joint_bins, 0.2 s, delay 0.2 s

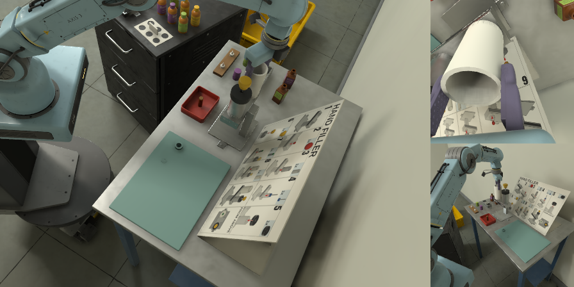R joints -2 49 -3 52 -27 95 22, 718 11 1033, 0 0 -100, 78 63 0, 54. Torso joints 501. Base. Camera 480 -621 1689, 13 50 -86, 99 -2 14

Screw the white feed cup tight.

128 129 119 128 135 129 205 157 128 128 128 128
